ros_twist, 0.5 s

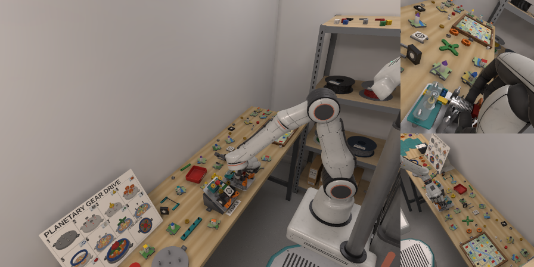R 506 -10 60, 17 -12 -98, -4 -99 11, 6, tips 25 46 154, 25 84 156, 9 64 89, -15 61 79, -31 59 72. Base. Camera 3 916 1004, 54 -65 -54, -80 -60 -8

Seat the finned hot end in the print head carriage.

twist: {linear: {x: -0.001, y: -0.003, z: -0.001}, angular: {x: 0.00, y: 0.00, z: 0.00}}
gripper: {position: 0.000}
thumb: {thumb_x: 0.000, thumb_y: 0.000, thumb_z: 0.000}
index: {index_x: 0.000, index_y: 0.000, index_z: 0.000}
middle: {middle_x: 0.000, middle_y: 0.000, middle_z: 0.000}
ring: {ring_x: 0.000, ring_y: 0.000, ring_z: 0.000}
little: {little_x: 0.000, little_y: 0.000, little_z: 0.000}
cmd_vel: {linear: {x: 0.000, y: 0.000}, angular: {z: 0.000}}
